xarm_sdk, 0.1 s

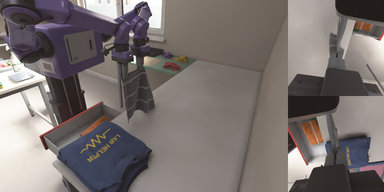R 411 -26 1108, 0 0 -100, 99 -12 0, 9. L 427 106 1108, 0 0 -100, -99 12 0, 3. Base. Camera 843 -617 1416, -41 76 -50, 88 48 0
right.set_servo_cartesian([410.6, -25.7, 1107.7, 180.0, -0.2, 82.8])
right.set_gripper_position(81)
left.set_servo_cartesian([427.2, 105.9, 1107.5, 180.0, 0.1, -97.0])
left.set_gripper_position(23)
base.move(0.0, 0.0, 0.0)

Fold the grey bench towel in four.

right.set_servo_cartesian([420.8, -16.8, 1109.6, 180.0, -0.2, 82.9])
right.set_gripper_position(24)
left.set_servo_cartesian([437.3, 114.9, 1109.4, 180.0, 0.1, -97.0])
left.set_gripper_position(10)
